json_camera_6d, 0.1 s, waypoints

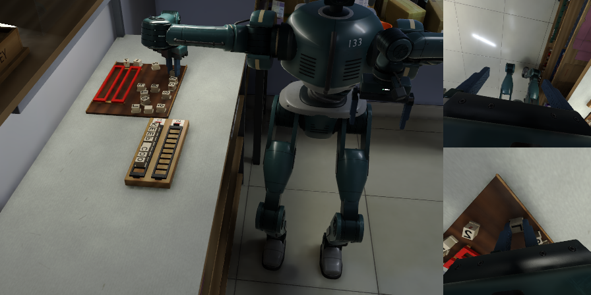R -181 -289 1888, 1 79 62, 82 35 -45, 24. L 387 -66 1241, 1 79 62, -98 -11 15, 110. Base. Camera 1790, -1 -79 -62
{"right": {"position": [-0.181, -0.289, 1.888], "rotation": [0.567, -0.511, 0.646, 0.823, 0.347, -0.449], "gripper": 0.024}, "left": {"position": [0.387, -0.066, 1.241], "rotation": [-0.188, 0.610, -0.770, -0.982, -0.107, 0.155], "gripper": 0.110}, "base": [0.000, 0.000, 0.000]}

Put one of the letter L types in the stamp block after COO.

{"right": {"position": [-0.182, -0.308, 1.872], "rotation": [0.568, -0.512, 0.645, 0.823, 0.347, -0.449], "gripper": 0.012}, "left": {"position": [0.387, -0.066, 1.241], "rotation": [-0.188, 0.610, -0.770, -0.982, -0.107, 0.155], "gripper": 0.110}, "base": [0.000, 0.000, -0.001]}
